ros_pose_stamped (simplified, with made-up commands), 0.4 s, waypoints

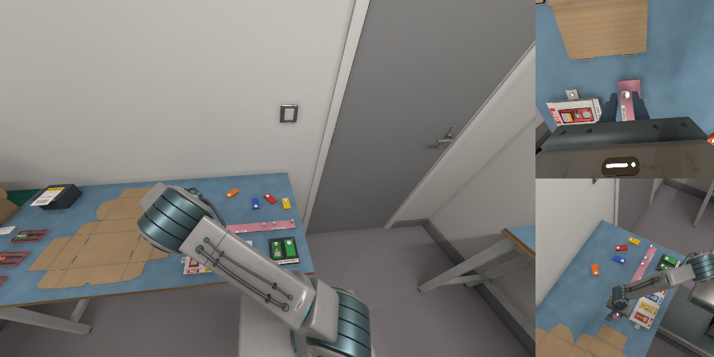R 437 468 39, 0 0 -100, 100 4 0, 26. Base. Camera 6 146 734, 73 -4 -68, -5 -100 0
pose: {position: {x: 0.4369, y: 0.4680, z: 0.0388}, orientation: {x: -0.692, y: -0.722, z: -0.002, w: 0.002}}
gripper: {position: 0.0255}
base: {forward: 0.0000, left: 0.0000, turn_left: 0.000}

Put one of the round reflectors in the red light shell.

pose: {position: {x: 0.4376, y: 0.4663, z: 0.0257}, orientation: {x: -0.676, y: -0.737, z: -0.002, w: 0.002}}
